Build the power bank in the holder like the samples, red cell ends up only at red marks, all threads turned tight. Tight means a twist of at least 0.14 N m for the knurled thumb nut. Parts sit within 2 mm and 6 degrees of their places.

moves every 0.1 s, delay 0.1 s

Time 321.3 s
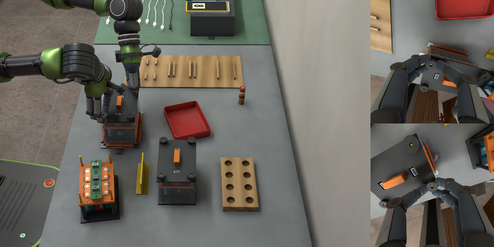C544 R441724488499600499459499409008t500484643i512513646m488506644e350675486 L461724517500600502505502400010t500515644i512489646m488487646e382666576

R501498500500573498500i500482493m500492497 L498498501498578501500t500483493i500514494m500513495
R501498499500566498500t500508497i500492497m500496498 L498497501498570502500t500492497i500507498m500506498
R501497499500555498500t500501500i500501500m500501500 L498497501499559502500t500500499i500499500m500499500
R501498499500525498500t500499500i500502500m500502500 L498497501499527502500t500501500i500498500m500498500
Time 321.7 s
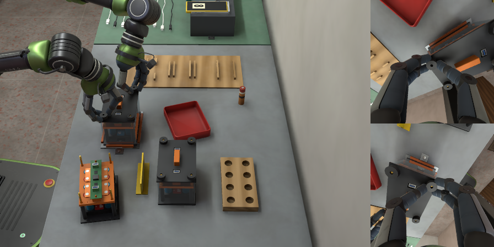C544 R441724488498600500407499462009t500483643i512513646m488506644e340678490 L460724517501600501432501427010t500516644i512489646m488487646e395655570

R500498499500487499500t500498500i500503500m500503500 L499498500500487501500t500502500i500496500m500496500
R499498499500456499500t500498500i500503500 L499498500500454500500t500503500i500496500m500496500
R499498500500438499500t500498500 L499499501500435500500
R499499500500430499500m500502500 L499499501499427500500
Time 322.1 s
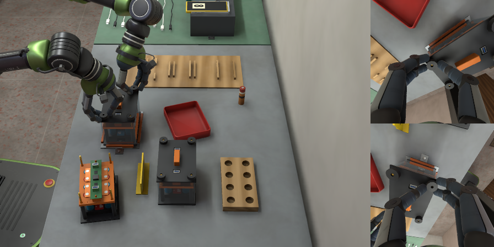C544 R441724488499600500412499453015t500481644i512517646m488509645e340678490 L461724517501600501441501420018t500519644i512485646m488483646e396654570

R499498500500427499500t500498501i500499500m500504502 L499499500499424500500t500502501m500499501
R499498500501426499500t500506502i500495500m500503502 L499498500499424500500t500493501i500504500m500503500
R499498500501426499500t500508502m500504502 L499498499499424499500t500492501
R499499501502433500500i500495500 L499498499498431499500t500496500m500505500
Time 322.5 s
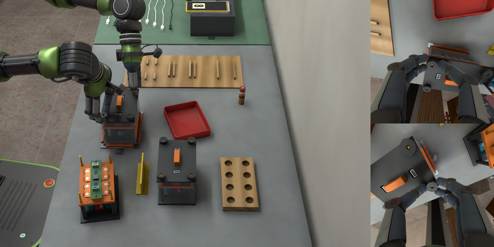C544 R441724488500600498470498405015t500481645i512515647m488511646e349675487 L461724517499600502518502402017t500518645i512485646m488483646e384665575

R498499502502444501500t500502498i500497499m500497499 L499499499498442498500t500503500m500501501
R498499502501474501500t500510494i500490496m500489496 L499499499498473498500t500492496i500505498m500507498
R499499501501510500500t500515491i500485493m500484493 L499499499499512499500t500483493i500510496m500513495
R500499501500542500500i500484493 L498499499500545500500t500477489i500515493m500517492
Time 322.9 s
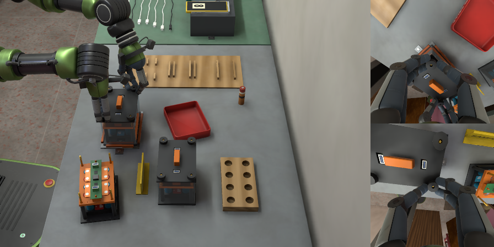C544 R441724488501600500521499402013t500484645i512515647m488512646e359671485 L461724517500600501566501425014t500517645i512488646m488483647e376670576

R500499501500560500500t500516492i500484493m500485493 L498498499500564500500t500483492i500514494m500515494
R499498501501568500500t500517492 L497498500499572500500t500487495i500511496m500512496
R499498501501571499500 L497498500498576501500t500485493i500512495m500513495
R499498501501572499500 L497498501498577501500t500482492i500513494m500514494
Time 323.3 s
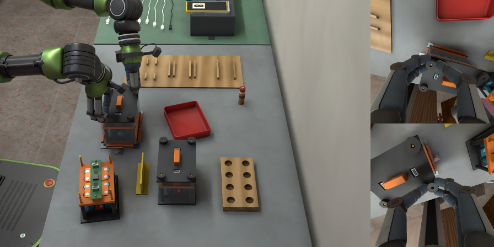C544 R441724488499600499460499408010t500484644i512512646m488509645e351675486 L461724517500600502507502400010t500514644i512489646m488485646e382666576

R499498500500573499500 L497498501498578501500t500480490i500514493m500515493
R500498500500567498500t500509496i500493497m500493497 L497498501499572501500t500490496i500507497m500508497
R500498500500556498500t500501500i500501500m500501500 L497497502499560502500t500501500i500500501m500500501
R500498500500528498500t500499500i500502500m500502500 L498497502499531502500t500501500i500498500m500498500
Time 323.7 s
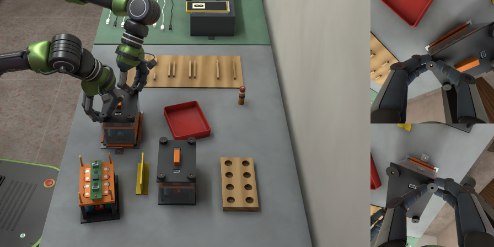C544 R441724488499600500408499461011t500483644i512512646m488510645e341678490 L461724517502600501433502426010t500515644i512490645m488486646e394656570

R499498500500491499500t500498500i500503500m500503500 L498498502500491501500t500502500i500497500m500497500
R499499501500459499500t500497500i500504500m500503500 L499499501500457501500t500503500i500496500m500496500
R498499501500440499500i500503500 L499499501500436500500t500503500i500496500m500496500
R499499501500431499500m500502500 L499498501499428500500t500503500
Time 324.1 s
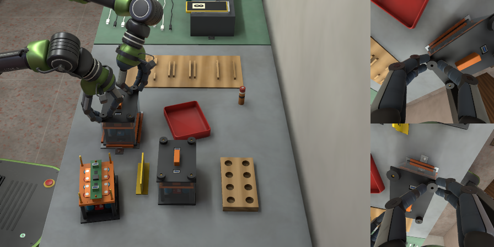C544 R441724488499600500408499461016t500481644i512515646m488513646e339678490 L461724517501600501432501427016t500518645i512487646m488483646e396654569

R499498501500428499500 L499498500499425500500
R500498502501427499500t500506501i500497501m500497501 L499498500499424500500t500497501i500503501m500505500
R500498501501427500500t500508501m500497501 L499499499499423499500i500503501m500505500
R499498501501433500500i500496501 L499498499498429498500
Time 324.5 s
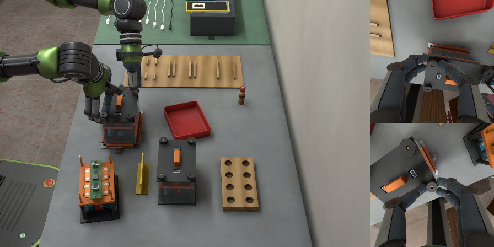C544 R441724488500600499469499405017t500481645i512516646m488514646e348676487 L461724517499600502516502401019t500520645i512485646m488482647e384665575

R498498501501444500500t500499500i500499500m500499500 L499499499498441498500t500501500i500503500m500505500
R498499501501459501500t500507496i500493497m500494497 L500499499498458498500t500496498i500503499m500503499
R499499502501476501500t500514493i500487494m500488495 L500499499499475499500t500488495i500508497m500509497
Rt500516493i500485494m500488495 Lt500481492i500513494m500514494
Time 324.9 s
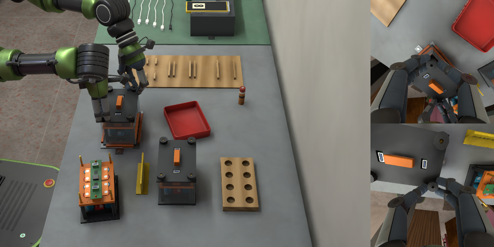C544 R441724488501600500527500404012t500484645i512516647m488512646e359671485 L461724517500600500570501429014t500517645i512488646m488484647e376670576

Rt500512495i500487495m500490496 Lt500480490i500516492m500517492
R499498501t500513494i500485494m500489495 Lt500482491
Rt500515493i500484493m500487494 Li500516493m500518493
Rt500517491i500482492m500485493
R500498501500512499500 L498498500500512500500
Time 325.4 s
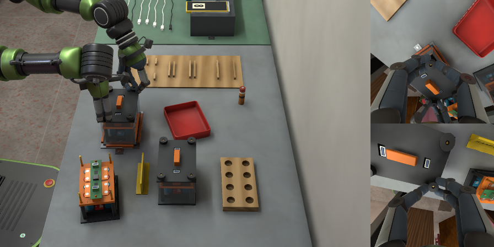C544 R441724488500600500533500406010t500486644i512515646m488511646e361670485 L461724517500600500575500434009t500513644i512489646m488485646e375670576

R500498501500532499500t500517492 L498498500500533500500
R500498501500551500500t500512496i500486495m500489496 L497498500500554500500
R500498501500563500500t500511496i500487495m500490496 L497498500499567500500
R500498501500569500500i500488495m500491496 L498498500499573500500t500486495i500512495m500512495
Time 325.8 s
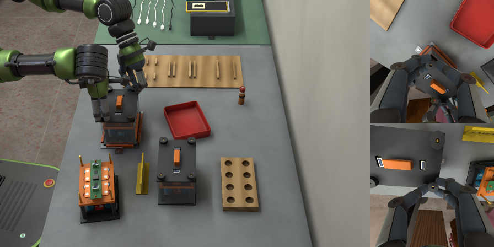C544 R441724488500600500508500400010t500486644i512514646m488510646e356672485 L461724517500600502555502416009t500514644i512489646m488486646e377669576

R500498501500571499500 L498498500498576501500t500485494m500512495
R500498500501572499500t500514494i500488495m500490496 L498498500498577501500t500483492i500513494m500514494
R500498500501573498500m500491496 L498498501498578501500t500480491i500514494m500515494
R500498499501568498500t500508497i500493498m500495498 L497498501499572501500t500489496i500508497m500509497
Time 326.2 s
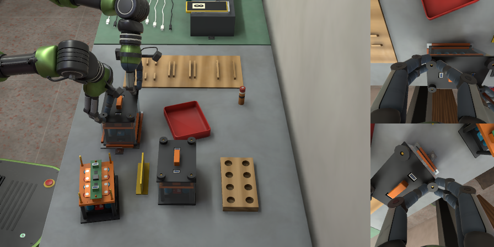C544 R441724488499600499437499422010t500485644i512514646m488510646e345677488 L461724517501600502478502403009t500515644i512490646m488487646e388662574

R500498499500557498500t500501500i500499500m500499500 L497497502499561501500t500499500i500501500m500501500
R499498499500532498500t500499500i500502500m500502500 L498497502500535502500t500502500i500498500m500499500
R499499500499494499500t500498500i500503500m500503500 L499498501500495501500t500503500i500497500m500497500
R498499500499462500500t500497500i500504500m500504500 L499499501500460501500t500503500i500496500m500496500
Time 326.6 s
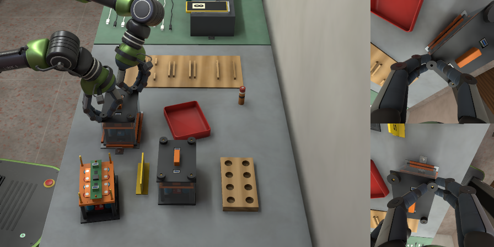C544 R441724488500600501403500475013t500483645i512515647m488511646e338679490 L460724517501600500422501438012t500517645i512489646m488486647e398651568

R498499501499441500500t500497500i500504500 L499499501500437500500t500503500i500496500m500496500
R498499502500432500500m500503500 L498499501499428500500
R499499502501428499500t500498500 L498499501499425500500
R499498502501427499500i500495500m500496500 L498498500499424500500t500497501i500504501m500505500
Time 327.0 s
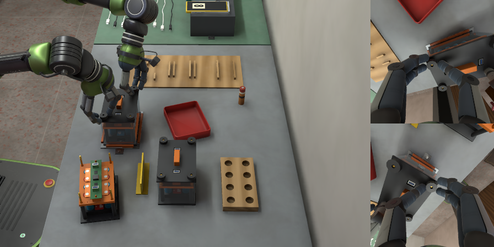C544 R441724488499600499420499440020t500479645i512518647m488514646e343677489 L461724517500600501454502411019t500520645i512485646m488482647e390660573

R499498501501427500500i500495500m500497500 L499498500499423499500t500492501i500504501
R499498501501432500500 L500498499498428499500t500496501
R499498501501443500500i500495500m500498500 L500499499498440498500t500499500i500501500m500501500
R499498502501467500500t500502500i500498499m500499500 L500499499498466498500t500493496i500506497m500507497
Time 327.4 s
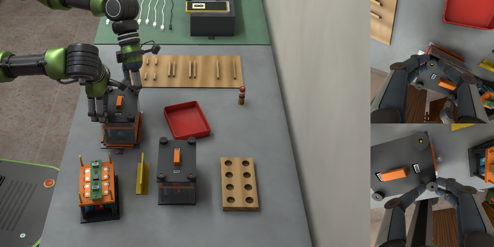C544 R441724488500600498486499401019t500478645i512516647m488513646e354673486 L461724517499600502534502406015t500518646i512487647m488485647e379668576

R500499502501504500500t500508497i500493497m500495498 L499499500499504499500t500486493i500511495m500513495
R500499502501536500500t500516494i500487494m500489495 L498499500500538500500t500483492i500514494m500515494
R500499501500558500500t500520491i500482492m500485493 L498498499500561500500
R500498501500568500500t500516493 L497498500499571500500t500489495i500510496m500511496
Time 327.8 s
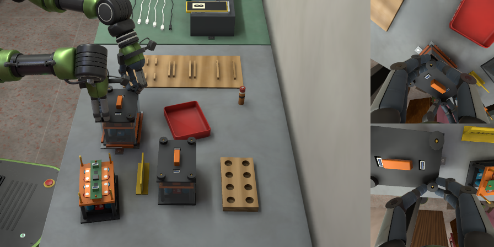C544 R441724488500600500509499400012t500483643i512514646m488511645e357672485 L461724517500600501555501416010t500515644i512489646m488486646e377669576

R500498501501572500500t500512495i500487495m500489496 L497498500499576500500t500487494i500510495m500511495
R500498501501573499500t500511496i500489496m500491497 L498498500498577501500t500485493i500512494m500513494
R500498500501572498500m500492497 L498498500499577501500t500482492i500513494m500514494
R500498500500568498500t500507498i500493498m500495498 L498497500498573502500t500489496i500508497m500508497
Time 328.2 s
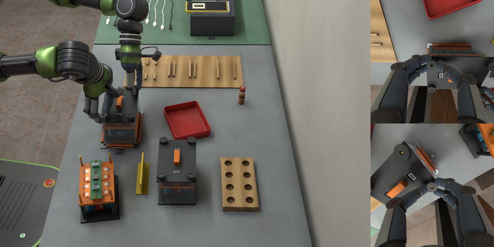C544 R441724488499600499438499421011t500483643i512513646m488509645e345677488 L461724517501600502479502402010t500515644i512490645m488487646e387663574

R500498500500558498500t500502499i500499499m500499499 L497497501499562502500t500498500i500501500m500501500
R501498500500536498500t500500499i500502500m500501500 Lt500501500i500498500m500499500
R500498500500499499500t500498500i500503500m500502500 L498498501500499501500t500503500i500497500m500497500
R499498500500465499500t500498500m500502500 L499498501500463500500t500503500i500496500m500496500
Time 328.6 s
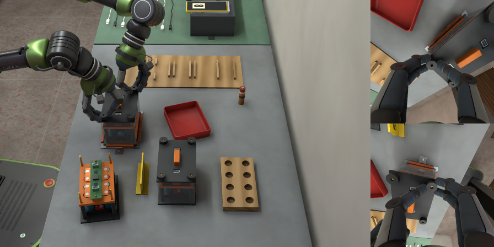C544 R441724488499600500404499471013t500482644i512514646m488510645e338679490 L460724517501600500425501434011t500516645i512489646m488486646e399650568

R498498500500442500500 L499498501500439500500t500504500
R498499501500432499500i500501500 L499498501499428500500m500497500
R499499502501428499500 L499499501499425500500i500498500m500498500
R499499502501427499500t500496502i500496501m500499501 L499499500499423499500t500495500i500504500m500504500
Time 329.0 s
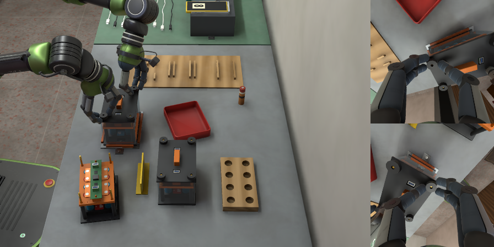C544 R441724488499600499425499434018t500479644i512516646m488512646e343678489 L461724517500600502461502408020t500521645i512485646m488482646e391659572

R500498501501427500500i500496501 L499499500499423499500t500491501i500504501
R499498501501431500500 L499498499498428499500
R499498502501441500500t500501500i500499499m500500499 L499498499498439498500t500503500m500505500
Rt500508497i500495497m500496498 Lt500495497i500505498m500506498
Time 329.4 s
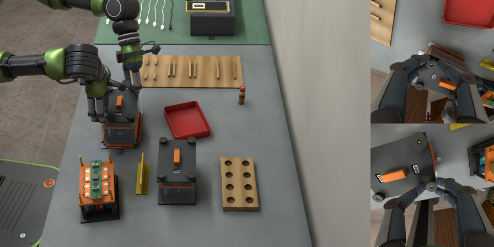C544 R441724488500600499493499400020t500476645i512514647m488512646e354673486 L461724517499600502541502409014t500517646i512487647m488484647e379668576

R499498502501500500500t500516494i500488494m500490495 L499499500499500499500t500487494i500511495m500512496
R500498502501534500500t500521491i500482492m500485493 L498499499500535500500t500480491i500515493m500515493
R500499502500557500500 L498499499500559500500t500480491i500516493m500517493
R501498501500567500500t500515494i500482493m500488495 L497499499500571500500i500514494
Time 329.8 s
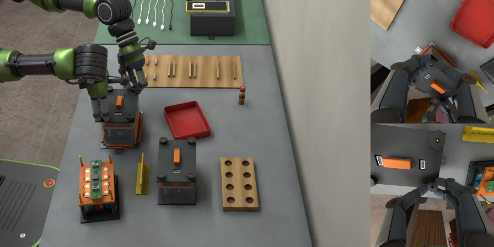C544 R441724488500600500516500401011t500484643i512514646m488509645e357672485 L461724517500600501562500421011t500516645i512489646m488485647e377669576

R501498501501571499500 L497498499499576501500t500481491m500518492
R501498500501572499500m500490497 L497498500498577501500i500511495
R501498500501573498500m500491497 L497498501498578501500
R501498499500569498500t500510496i500489496m500494498 L496498501498574502500t500487495i500507497m500512496
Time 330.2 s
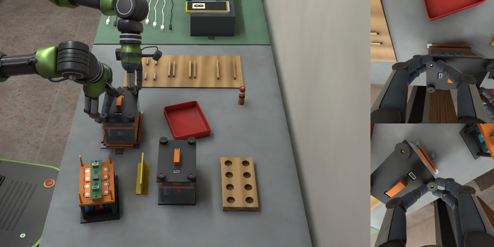C544 R441724488499600499440499420009t500484643i512513646m488506644e345677488 L461724517501600502482502402009t500515644i512492645m488486646e387663574

R501498499500559498500t500503499i500498499m500499499 L496498502499564502500t500497499i500502499m500503499
R500498498500539498500t500499500i500501500m500501499 L497498502500542502500t500501500i500499500m500499500
R500498499500502498500t500498500i500503500m500503499 L498498502500503501500t500502500i500497500m500497500
R499499499499468499500t500498500i500503500 L498499502500466501500t500503500i500497500m500496500
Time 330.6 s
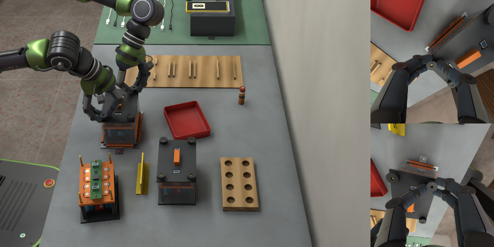C544 R441724488499600501404500474012t500482643i512514647m488508645e339679490 L461724517501600500422501437011t500517645i512491646m488485647e399651568

R498499499499444500500 L498499502500441500500t500504500i500493500m500495500
R498498500499433500500m500501500 L498499502500429500500t500505500i500489501
R499498500500428499500m500502500 L498498501499424500500i500489501
R500498500501426499500t500501502i500495500m500506503 L499498499499423500500t500496501i500502501m500505500
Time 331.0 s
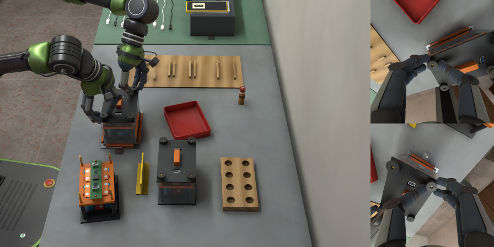C544 R441724488499600499423499436016t500480643i512517647m488509644e342678489 L461724517501600502458502409021t500521645i512485646m488480647e391659572

R500499500501425500500t500507502 L499498499498423499500t500490500i500504500m500505500
R499499501502429500500t500502502i500495500 L500498499498427499500t500490500i500505500m500505500
R498498502502440500500t500502499i500497498m500498499 L500499499498437498500t500498500i500505500m500505500
R497499502502454501500t500509495i500490495m500490496 L500499500498452498500t500498499i500501500m500501500
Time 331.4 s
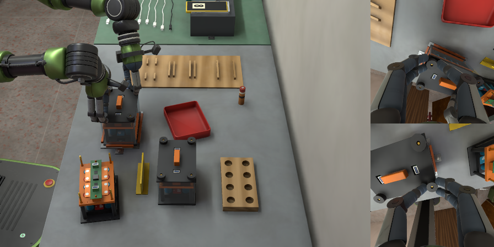C544 R441724488500600498482498402015t500482645i512515647m488514646e354673486 L461724517499600502530502405016t500517646i512484647m488483647e379668576

R498499502501472501500t500515492i500486493m500486494 L500499500499470499500t500490496i500507498m500507497
Rt500507497i500491497m500494498 Lt500482492i500511495m500514494
R499498502500494500500t500507498i500490497m500495499 Lt500479489i500515493m500518492
Rt500509497i500488496m500493498 Lt500481491
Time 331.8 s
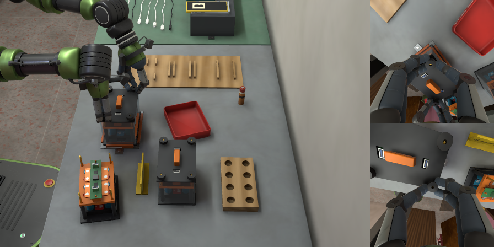C544 R441724488500600500531500405011t500484643i512514646m488510645e360670485 L461724517500600500573500432011t500514645i512487646m488484647e375670576

Rt500511496i500486495m500491497 Lt500481491i500515494m500518493
Rt500514494i500484493m500489495
R499498501500507500500t500517492i500482492m500487494 L498498501500506499500
R500498501500526500500 L498498501500526500500t500487495i500510496m500513495
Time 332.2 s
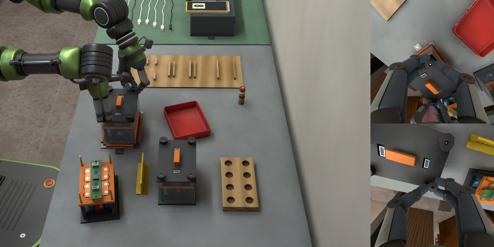C544 R441724488500600500533500406010t500484644i512514646m488510645e360670485 L461724517500600500575500433009t500513644i512487646m488485646e375670576

R500498501500546500500 L498498501500547500500
R500498501500561499500 L498498501500564500500
R500498501500568499500t500510496i500487495m500492497 L498498500499572500500t500485494i500511496m500513495
R500498501500571499500t500511496m500491497 L498498501499576500500t500483492i500512495m500514494
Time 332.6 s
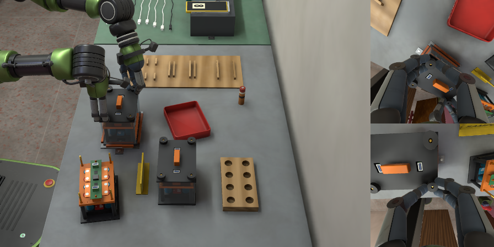C544 R441724488500600499504500400010t500484644i512513646m488509645e355673486 L461724517499600501552501414010t500514645i512487646m488486646e378668576

R500498500501572499500t500514494i500486494m500490496 L498498501498577501500t500481491i500513495m500515494
R500498500501572499500t500517493i500485494m500489495 L498498501498578501500
R500498500501570498500t500513495i500489496m500492497 L498498502498575501500t500486494i500509496m500511496
R500498499500560498500t500504499i500497499m500498499 L498498502499565501500t500496499i500502499m500503499
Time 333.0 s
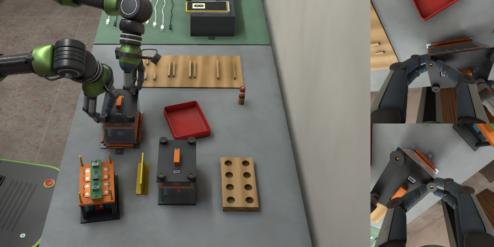C544 R441724488499600499434499425010t500483644i512512646m488508645e343677488 L460724517501600502474502404009t500514645i512488646m488486646e390660573

R500498499500542498500t500499500i500501500m500501500 L498498502499546502500t500501500i500499500m500499500
R500498499499506499500t500498500i500503500m500503500 L498498502500507501500t500502500i500497500m500497500
R499499499499471499500t500497500i500504500m500504500 L499498501500469501500t500503500i500496500m500496500
R499499500499446500500t500497500 L499499501500442500500t500504500i500495500m500495500
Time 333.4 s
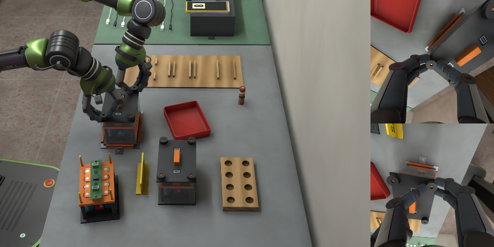C544 R441724488500600501403500475014t500481645i512514646m488510645e338679490 L460724517501600500421500438014t500517646i512487646m488485646e399650568

R499499501500433500500 L499499501500430500500t500505499i500494500
R499499502500429499500m500502500 L499499501499426500500t500504499
R499498502501427499500t500498500i500496500m500498501 L499499500499424500500t500496500i500503501m500504500
R499498501501427499500t500498501 L499498500498423499500t500492501i500503501
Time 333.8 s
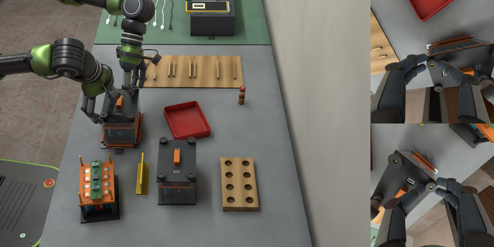C544 R441724488499600499436498423020t500478645i512516646m488513645e345677488 L461724517500600502477502403024t500521645i512481646m488480646e388662574

R499498501502429500500 L499498499498426499500t500491500
R499498501502439500500t500502500i500499500m500500499 L499498499498436498500t500502500i500505500m500505500
R499498502501457501500t500510497i500494497m500495497 L500499500498455499500i500505500m500505500
R499498502501493500500t500518493i500488494m500490495 L499499500499493499500t500498500i500501500m500500499
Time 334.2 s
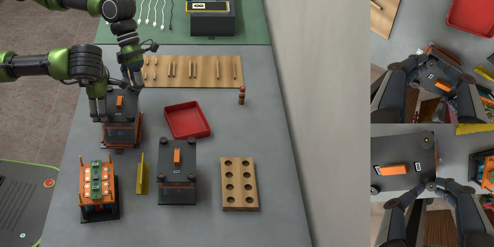C544 R441724487501600499507499400019t500477645i512514647m488511646e356672485 L461724517499600501554501416015t500516646i512484647m488484647e377669576

R500499502500528500500t500520491i500483492m500487494 L498499500500529500500t500488496i500506497m500506497
R500499502500553500500t500516493 L498499500500556500500t500479492i500512494m500512494
R500498501500565500500t500513495i500484494m500490496 L498499500500569500500t500477489i500516492m500516493
R500498501501570500500t500509497i500488496m500493498 L498498500499575500500m500515494
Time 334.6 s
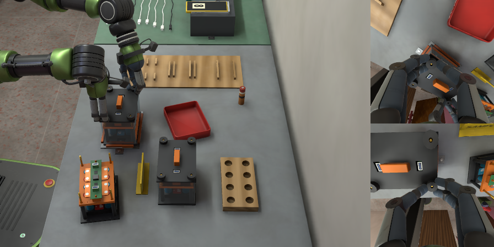C544 R441724488500600499497499400010t500484643i512513646m488508644e355673486 L461724517500600502545502411011t500515645i512487646m488487645e378668576

R500498500501572499500t500511497i500487496m500493498 L498498500498577501500i500514494
R501498500500573499500t500514495i500486495m500491497 L498498501498578501500
R501498500500571498500t500512496i500489496m500493497 L498497501498576502500t500484493i500510496m500511496
R501499499500562498500t500504498i500497498m500498499 L498497502498567502500t500495498i500504499m500504499
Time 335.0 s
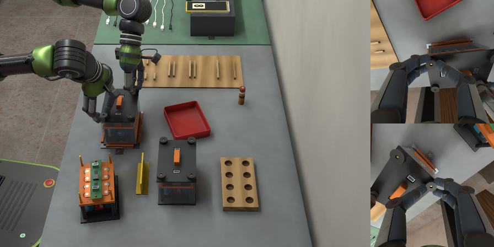C544 R441724488498600500428499430011t500482644i512512646m488507644e344677488 L460724517501600502466502406009t500514644i512488645m488487645e389661573

R501499499500546497500t500500499i500502500m500501500 L498497502499549502500t500501500i500499500m500499500
R501499499499510498500t500498500i500503500m500503500 L499497501499511501500t500502500i500498500m500498500
R500499499499474499500t500497500i500503500m500503500 L499498500500473501500t500502500i500496500m500496500
R499499499499447500500t500498500 L499498500500445500500t500503500i500496500m500496500
